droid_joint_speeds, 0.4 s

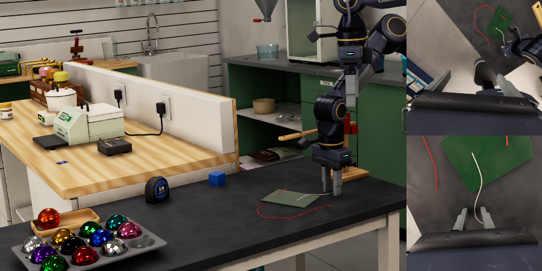R joints -24 68 14 73 -37 57 9, 498 88 12, 0 0 -100, 72 -70 0, 30. L joints -4 10 2 88 -20 84 8, 429 272 303, 0 0 -100, 0 -100 0, 110. Torso joints 514. Camera 342 1729 575, 29 -93 -23, -96 -28 -7

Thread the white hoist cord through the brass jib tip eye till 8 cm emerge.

[0.00, 0.00, 0.00, 0.00, 0.00, 0.00, 0.00, 0.99, 0.00, 0.00, 0.00, 0.00, 0.00, 0.00, 0.00, 0.00, 0.000]
